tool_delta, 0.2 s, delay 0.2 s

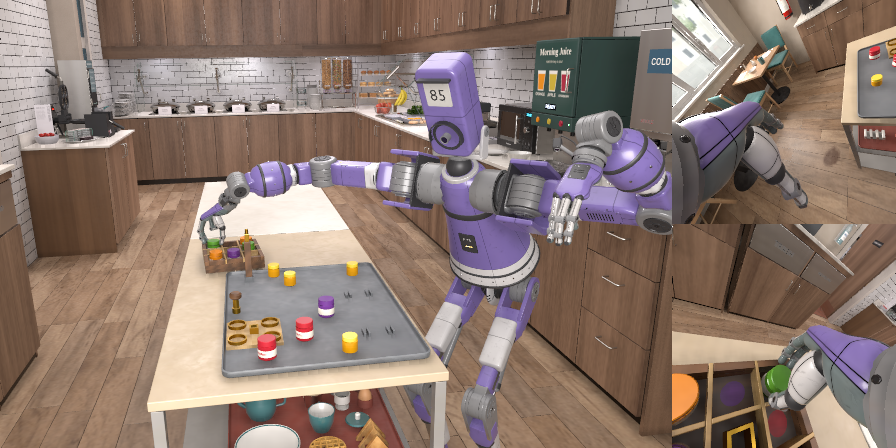R -428 571 1874, 0 100 0, -92 0 39, 48, tips 15 15 124, 24 78 125, 6 78 126, -10 41 59. L 457 332 1119, 0 100 0, 65 0 76, 96, tips 15 12 123, 21 -106 124, 4 -106 125, -13 -107 122. Base. Camera 632, 0 27 96, 100 2 0

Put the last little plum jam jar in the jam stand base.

R502494484500500500504t500499500i499503500m500503500r500499505 L500500500 B500500500
